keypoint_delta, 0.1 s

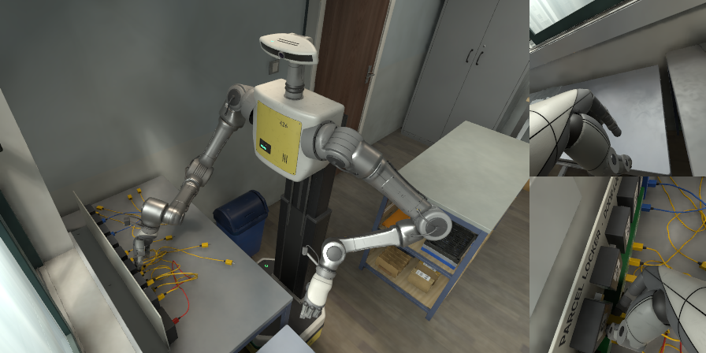R -418 1004 744, 1 68 -73, -49 64 59, 4, tips 16 36 134, 17 64 136, 7 49 68, -11 47 60. L 181 1027 609, -17 98 5, 29 0 96, 18, tips 15 -27 135, 16 -74 136, 7 -47 80, -11 -43 72. Base. Camera 1146, 3 61 79, 100 -4 0

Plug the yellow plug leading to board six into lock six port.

R500500500498503502502497497t500499500i499500500m500500499r500500500 L498487478484498493493498500t500500500i500500500m500500500r500500500 B500500500
